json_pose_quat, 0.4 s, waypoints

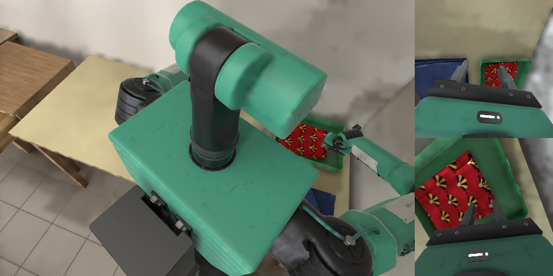R 732 -203 79, 35 14 -93, 9 -99 -12, 40. L 535 60 212, 14 4 -99, 96 23 15, 70. Base. Camera -104 -116 1006, 43 34 -84, 67 -75 4
{"right": {"position": [0.732, -0.203, 0.079], "rotation": [0.065, -0.980, -0.036, -0.182], "gripper": 0.040}, "left": {"position": [0.535, 0.060, 0.212], "rotation": [0.041, 0.617, 0.783, 0.061], "gripper": 0.070}, "base": [0.000, 0.000, 0.000]}

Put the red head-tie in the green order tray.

{"right": {"position": [0.735, -0.203, 0.077], "rotation": [0.047, -0.970, -0.149, -0.188]}, "left": {"position": [0.509, 0.085, 0.228], "rotation": [0.029, 0.628, 0.776, 0.043]}}
